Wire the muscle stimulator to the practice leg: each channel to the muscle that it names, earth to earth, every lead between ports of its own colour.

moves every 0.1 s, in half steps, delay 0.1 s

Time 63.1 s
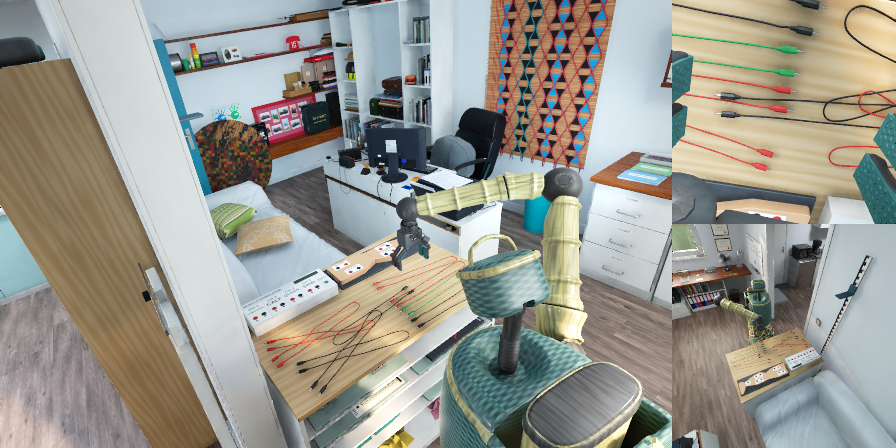C529 R551715551501600500411501455112e665636520

hold
B501500506
B505500520
R496500500 B510500538
B514501552
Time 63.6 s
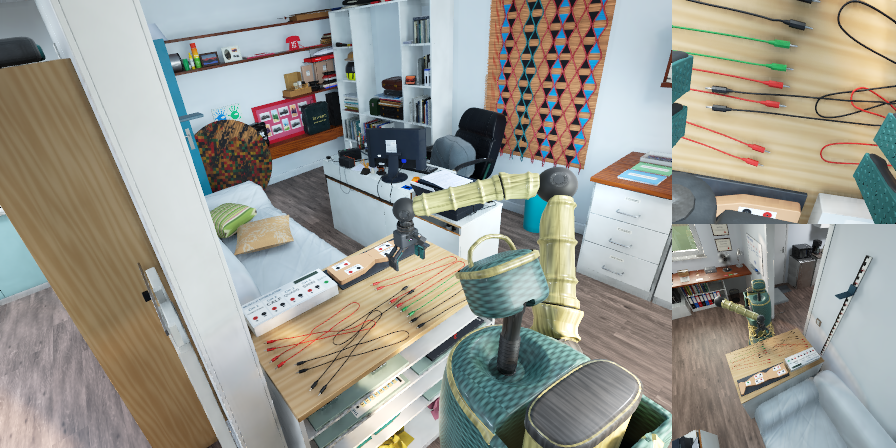C529 R545714551500600500412500452112e661636523

R494502499 B515501559
B515501559
B514501551
B510500538
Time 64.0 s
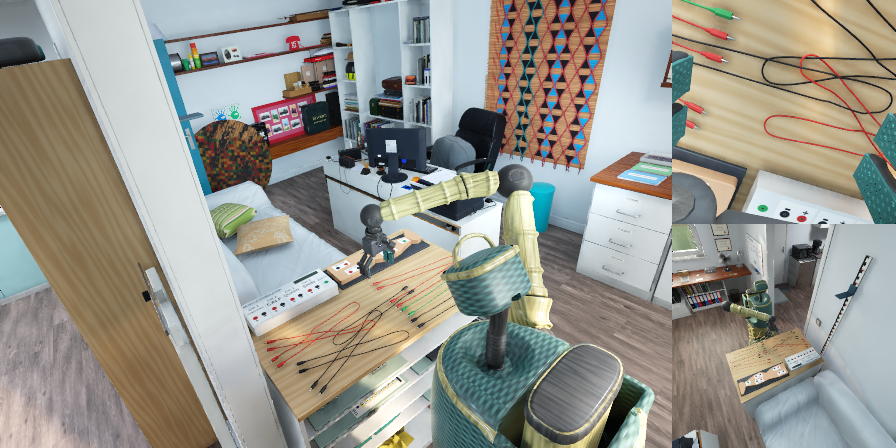C529 R515715546501600500422501437112e636636538

R502500501 B505500520
hold
R507496499
R502500501
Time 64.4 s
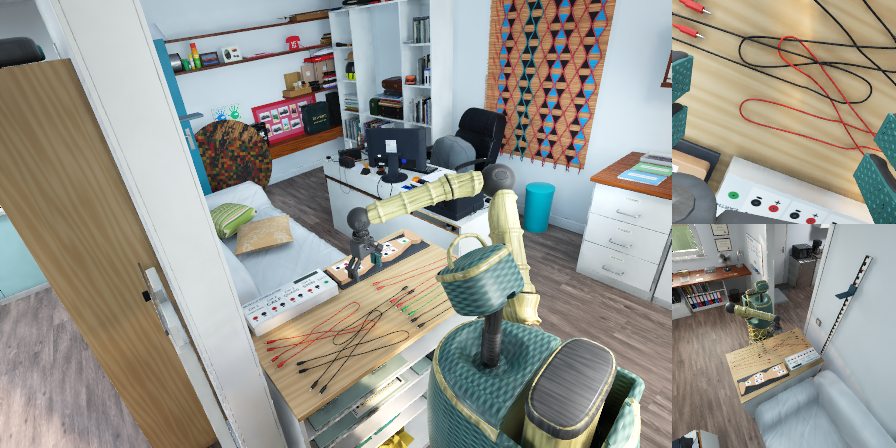C529 R506714543501600500425501433112e624636543

hold
R498500499
hold
hold
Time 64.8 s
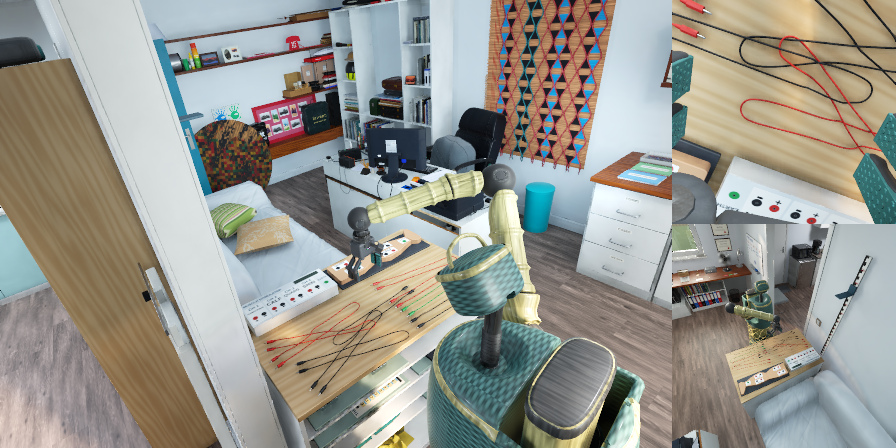C529 R506715544501600500425501433112e624636543

hold
hold
R500496500
R500486500e500486500
R498474499e500472500
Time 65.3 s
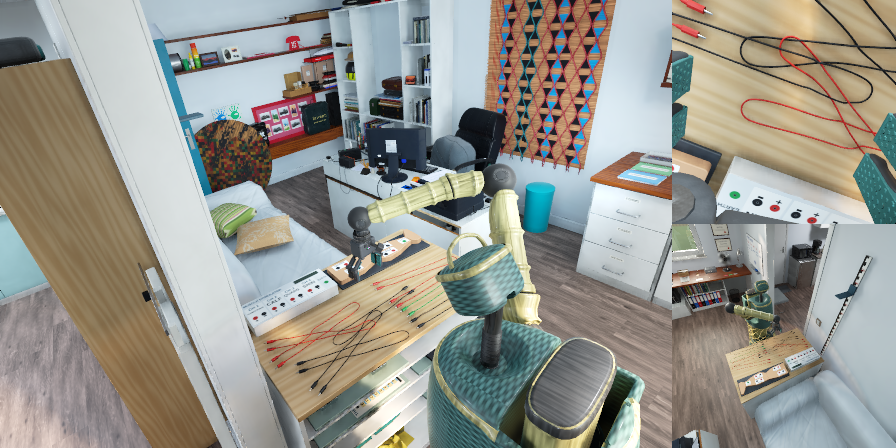C529 R507714544501600500425501433112e625636543

R499462497e500462500
R499456497e501458498
R500448500e502456496
R500452500e501458498
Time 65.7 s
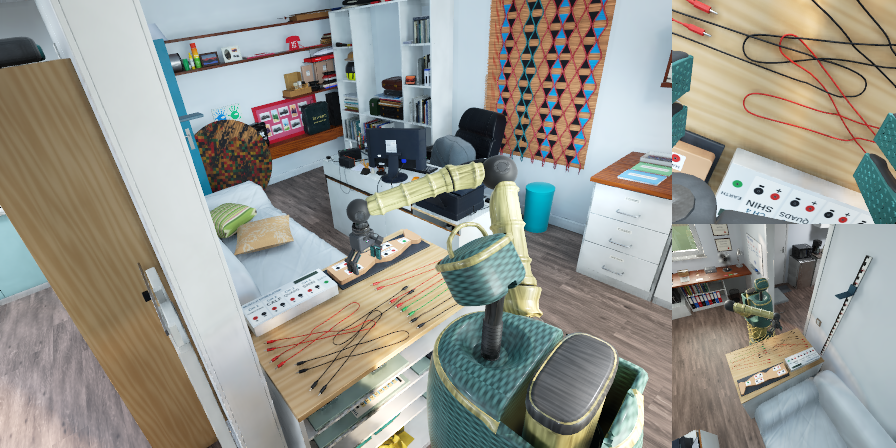C529 R506705544501600500425500433112e625628543

R498458499e500460500
R498460499e500460500
R500460500e500460500
R500460500e500460500
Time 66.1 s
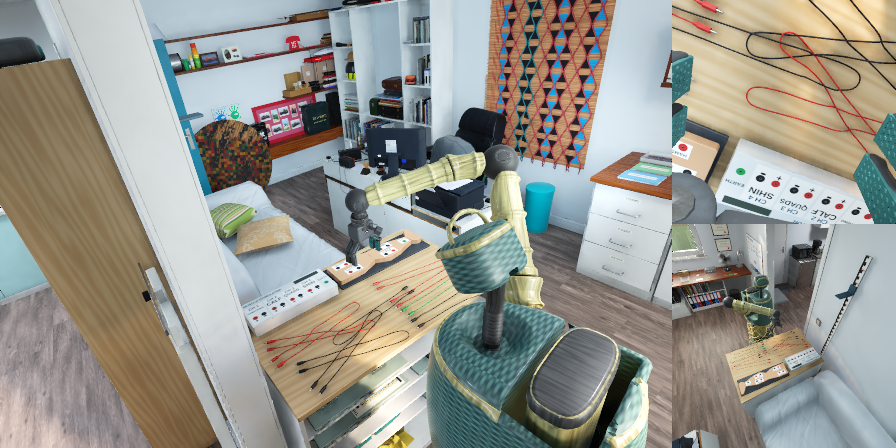C529 R506696544501600500425500433112e625619543

R500460500e500460500
R498460499e500460500
R499462497e500460500
R501462498e500460500
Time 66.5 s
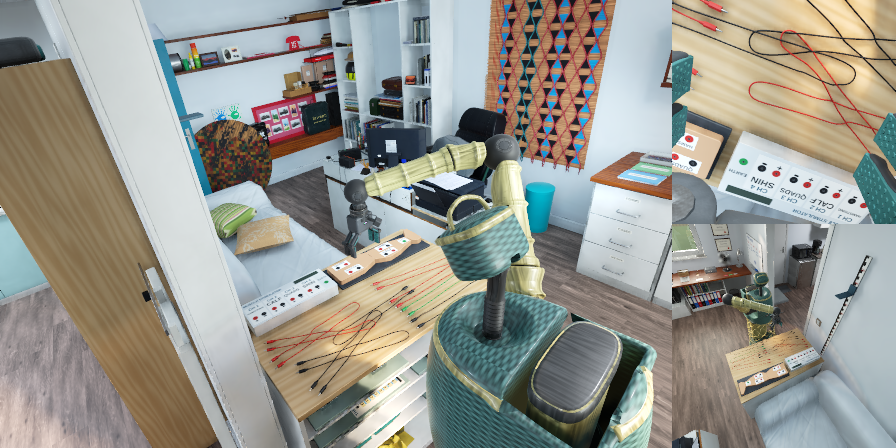C529 R506687544501600500425500433112e625611543

R500458500e500460500
R500460500e499460502
R498458499e500458500
R498458499e500458500
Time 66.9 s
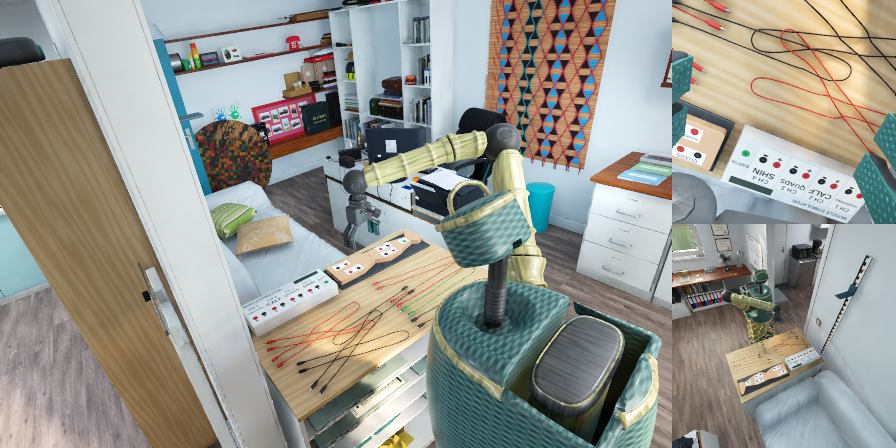C529 R507678544501600500425501433112e625602543

R501462498e499460502
R501470498e500462504
R500482500e498474504
hold
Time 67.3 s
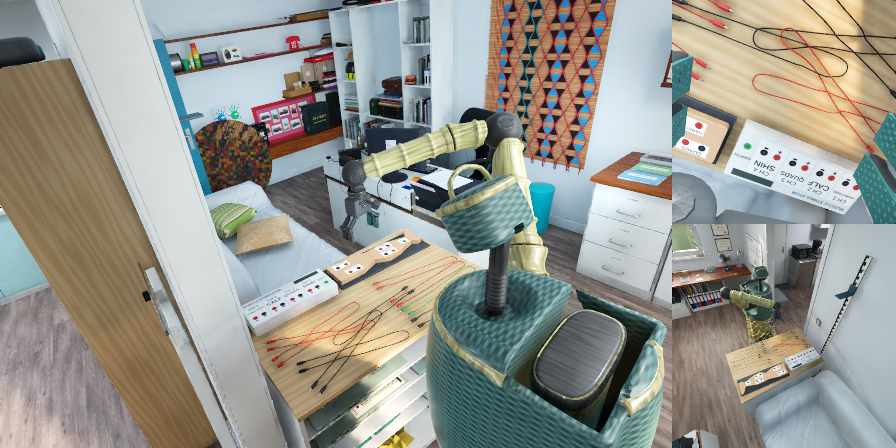C529 R507671544501600500425500433112e625593543

hold
hold
hold
hold
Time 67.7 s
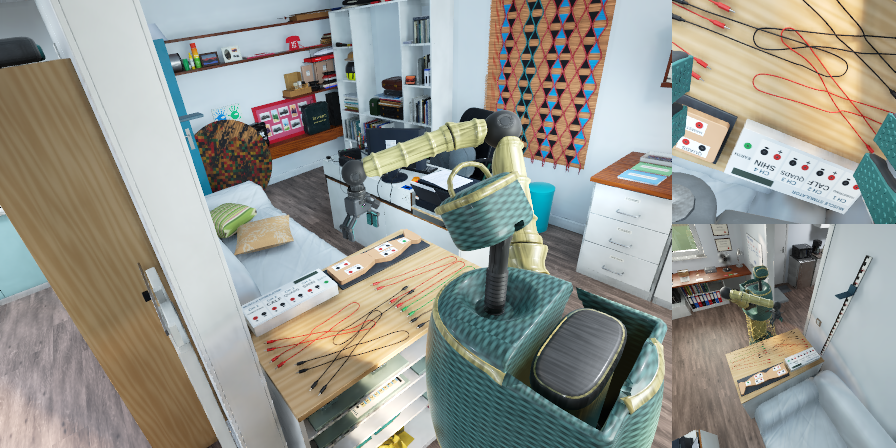C529 R507671544501600500425500433112e625592543

R499508506498504499460
R501520514494510494460
R503534527489520491460
R503544536485528490460
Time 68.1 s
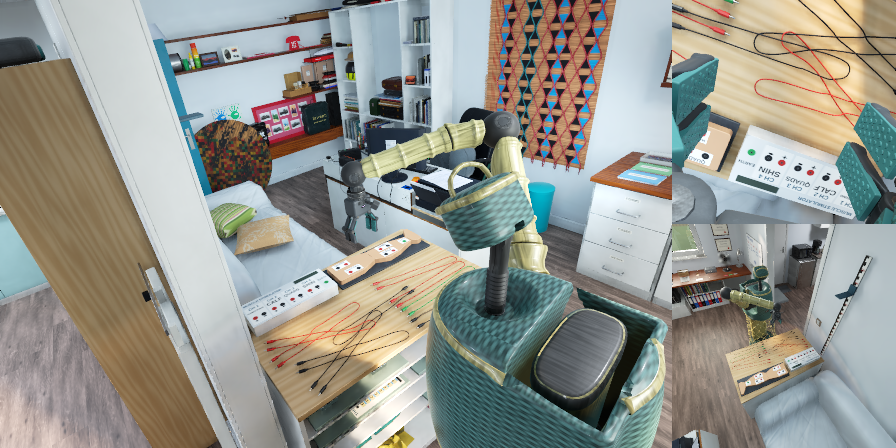C529 R507674546503600497422501438078e624593544

R503548540483532489475e480526528
R505550541481532489500
R505550544480532491500
R505550544482532492500
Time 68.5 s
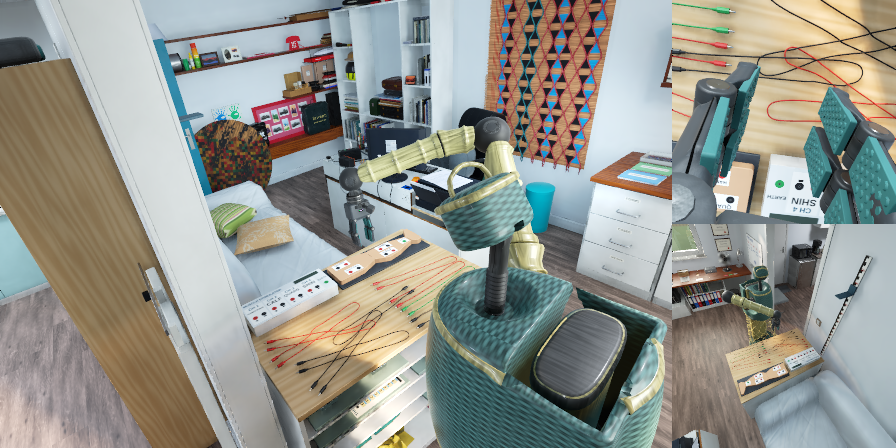C529 R508684555509598482409500458044e619598550

R505550541481532494500
R506550540481532494500e499544536
R506552542480532496500
R507552545479530497500
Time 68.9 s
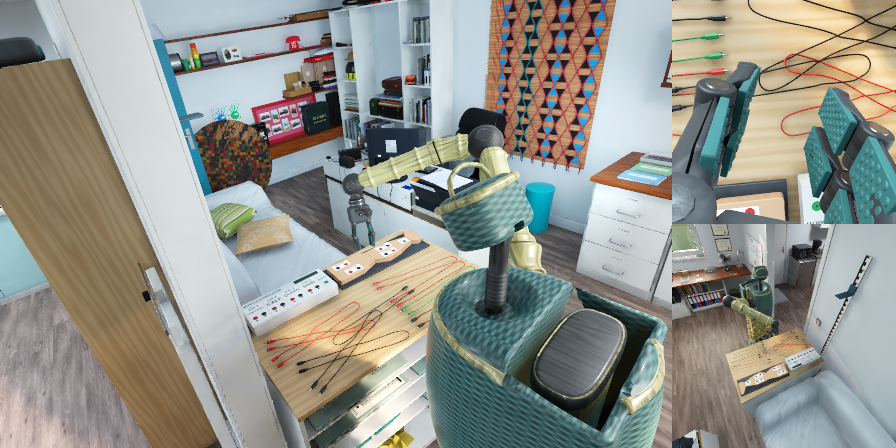C529 R509696564507594466402501481044e617606557

R507552545480532498500
R506552542479532500500
R506552542478532502500e519554536
R508554543480532503500e523556533
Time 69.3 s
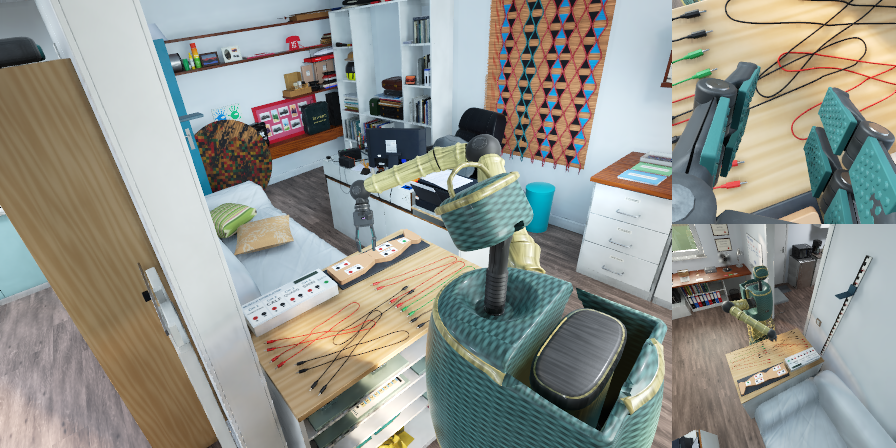C529 R511707574498587450400500504044e619616564

R510554544480532503500e527556531
R509552542479532505500
R508552543480532507500
R511554543480532507500
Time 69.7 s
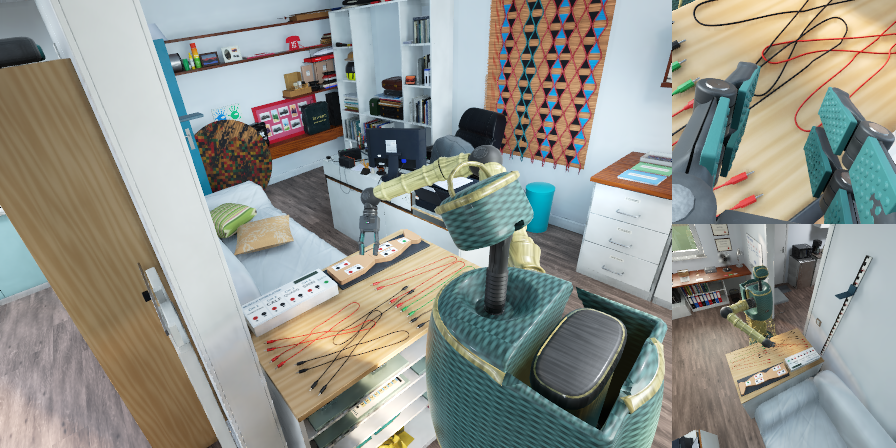C529 R513719583483578440404501528044e624628571

R511556543482532508500
R512556541484532509500
R513556539483532511500e545566518
R513556539482532513500e548572517
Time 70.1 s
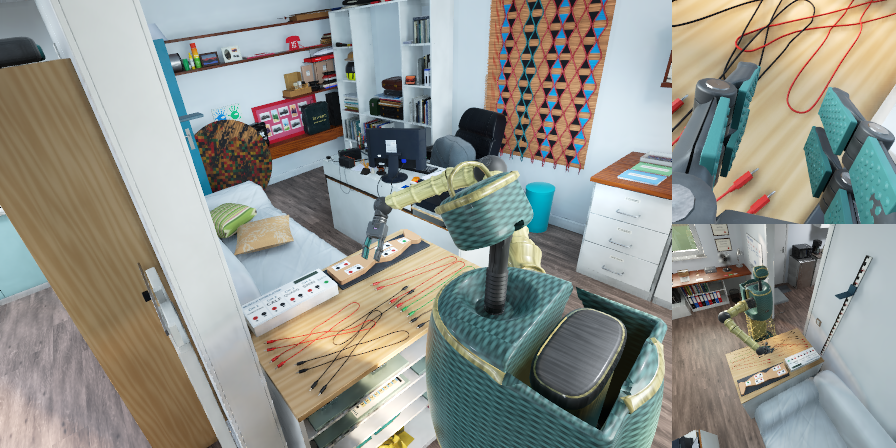C529 R515731593463567436413500550044e631640575

R513558539483532514500
R512558536485532515500
R511560534485534515500
R512560532487534516500
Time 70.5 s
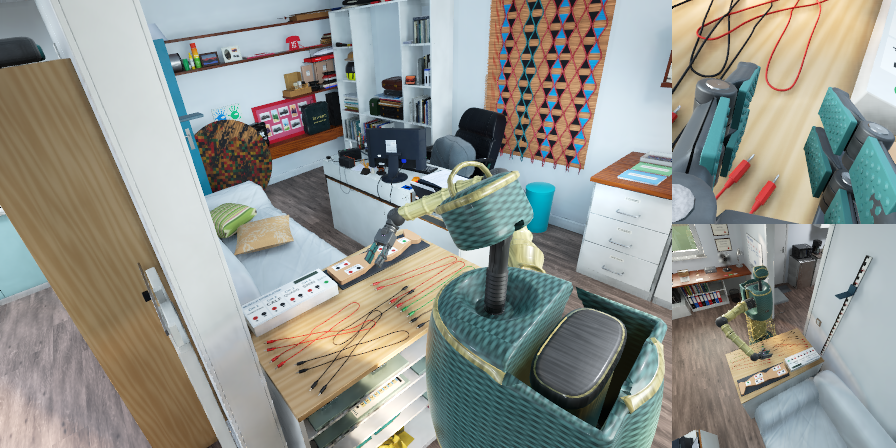C529 R518744601442554439428500569044e640655578

R513562530487532516500
R511562526488532518500
R508558518489532519500
R508550511490532518500
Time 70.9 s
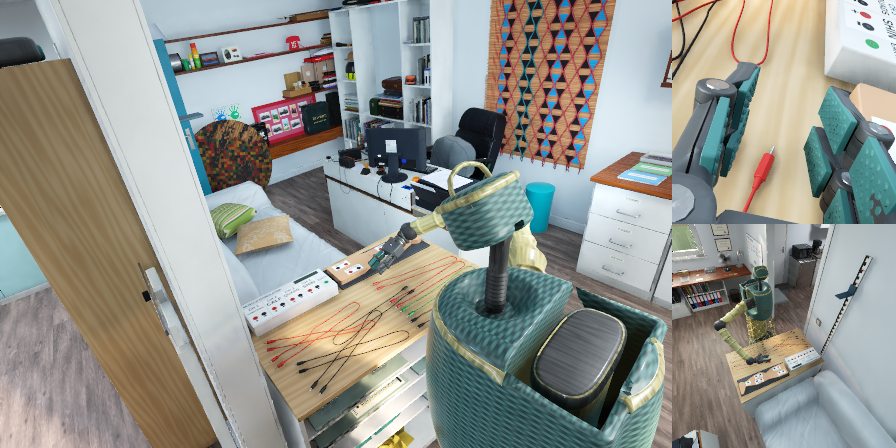C529 R520758607423541451446500584044e649669579

R506534506494524515500
R502520501497516510500
R499508497
R497502496499502502500
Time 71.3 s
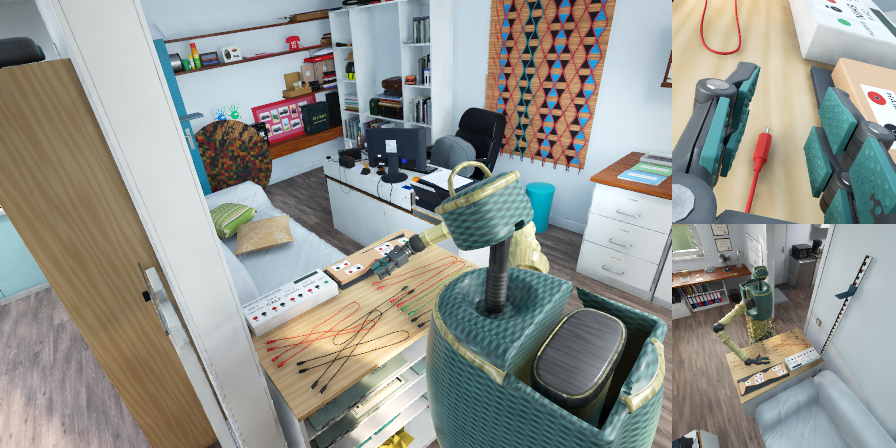C529 R522765609413531462460500592044e656679578

hold
hold
hold
hold
R499496497
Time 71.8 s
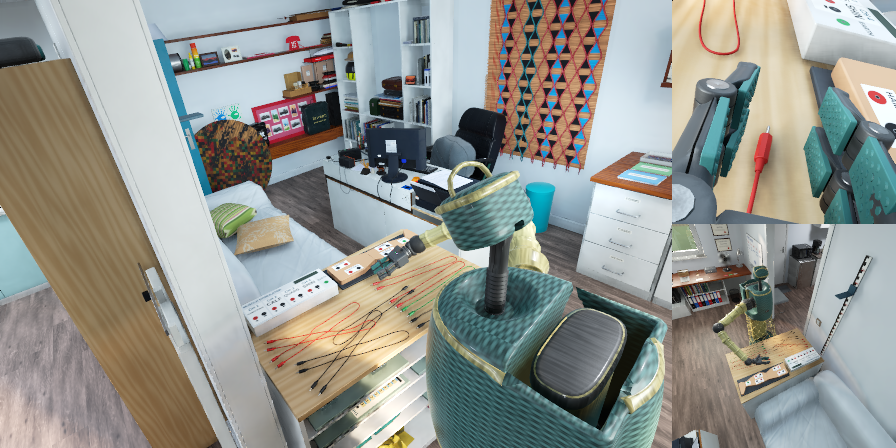C529 R522765609413531462460500592044e657680578

Re505506498
R498498499
hold
hold
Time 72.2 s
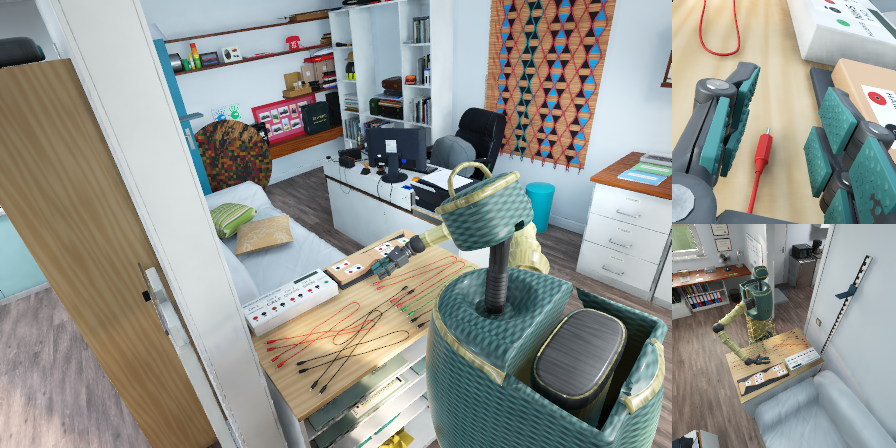C529 R521765608413531462460500592044e657681578

R499498497
R497508494500502500480
R491528488500504500500
R489538487500504500500
R495536493
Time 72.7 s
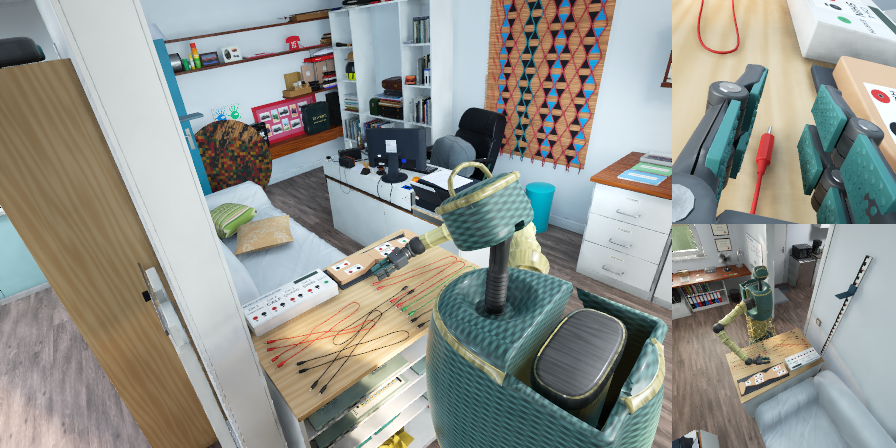C529 R520767607412531463461500592024e657682578

R499526497
R499518497
R498512499
hold
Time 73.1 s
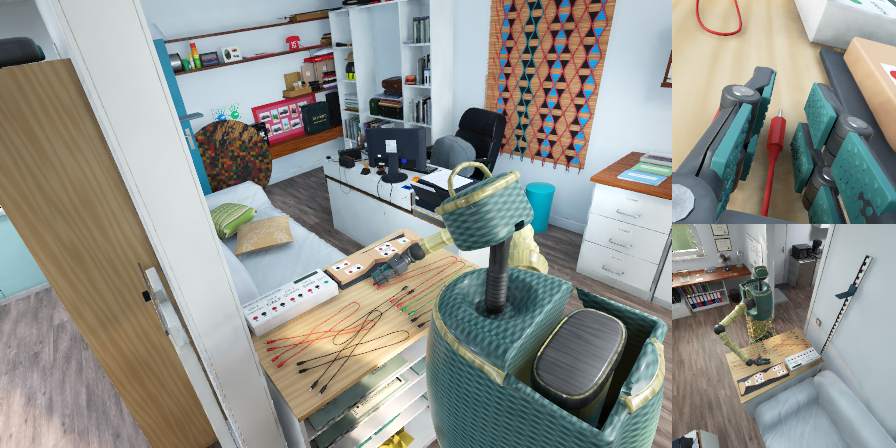C529 R520774606412530464462500593024e655685579

hold
hold
R500500500501500498476
hold
hold
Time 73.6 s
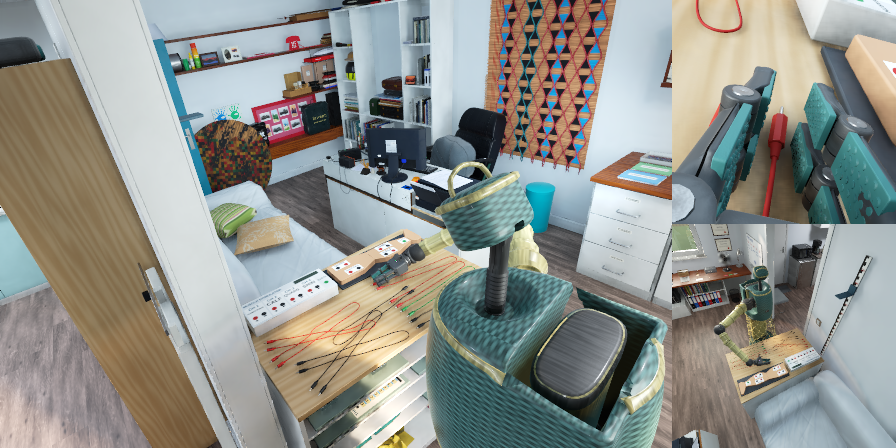C529 R520774607412531464462500593023e655685579

hold
hold
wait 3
R496490498503500495500
R496478500504500489500
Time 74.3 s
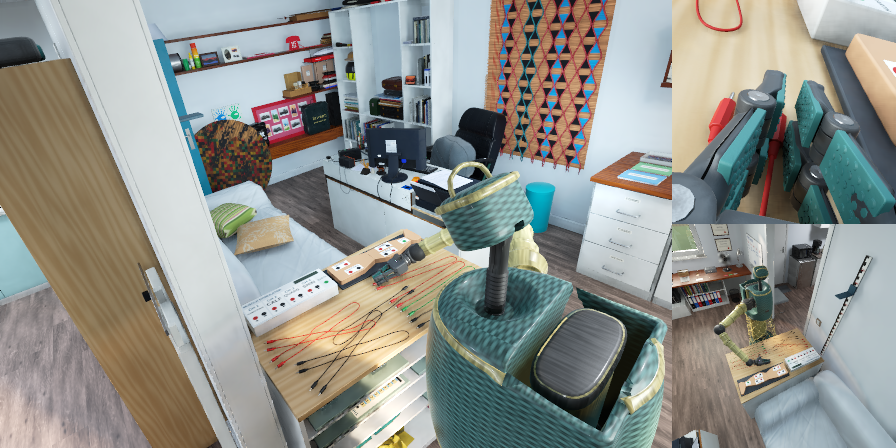C529 R520774607412531464462500593011e654685579

R493462501508498482500e496454500
R487450502512496475500e487432499
R483444506513496468500e468410500
R480444512514496467500
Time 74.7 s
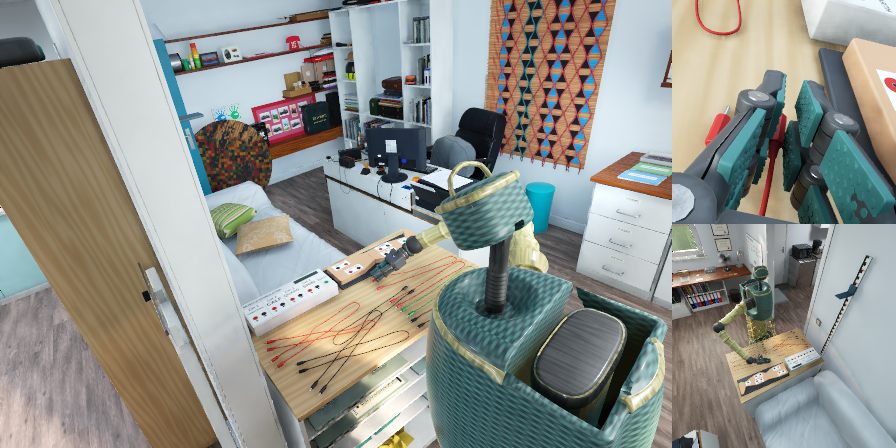C529 R518768607417544465461500592011e654675578

R478446515515496465500
R476450519515494465500
R473452524517494466500
R471456527517496466500
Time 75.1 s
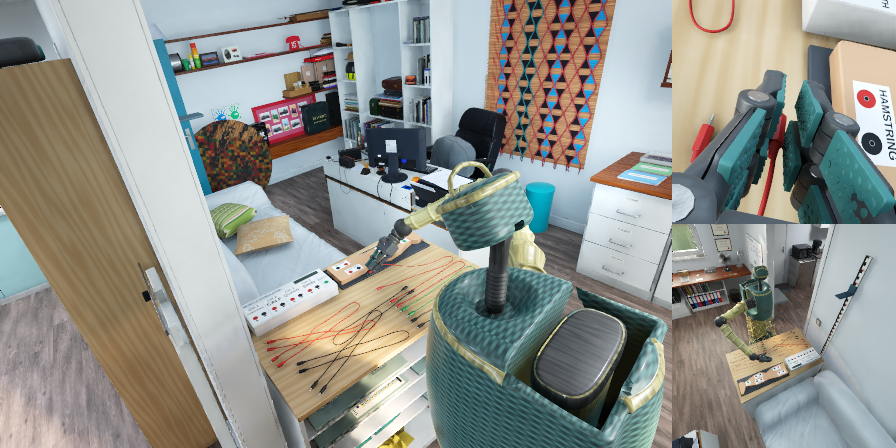C529 R514756611432566469458500591011e641653578

R469460531517496466500
R468462533517496466500
R467466534517496466500
R466470534517496466500
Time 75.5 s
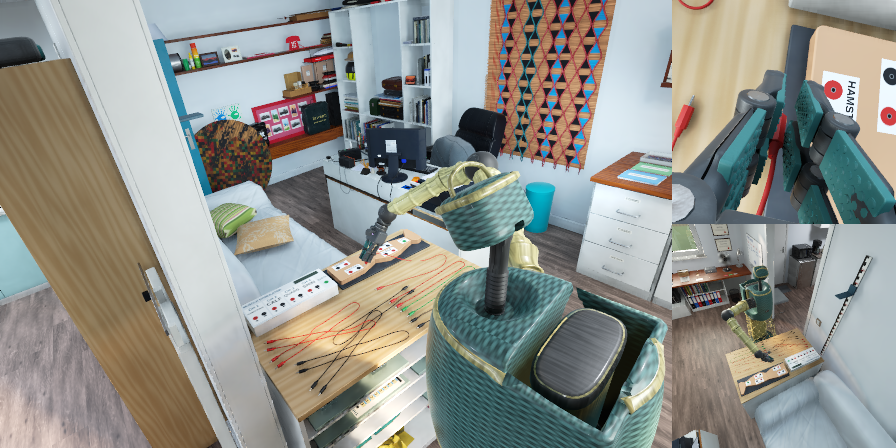C529 R508748618451584476456500590011e618633573

R465478535517496466500e379458467
R464482537518496467500e380472468
R461486538518496467500
R460488540518496467500
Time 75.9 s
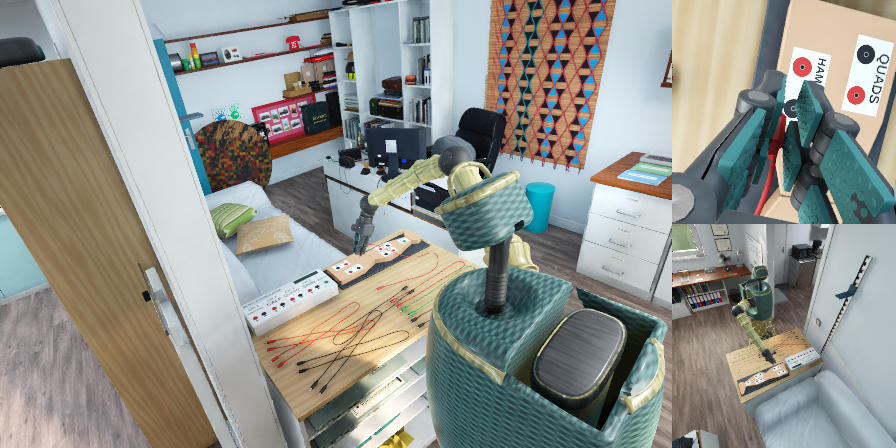C529 R502742626473595485453500588011e593623566

R458494539518496467500
R456502538517496468500
R454512534519496469500
R453522531520496468500
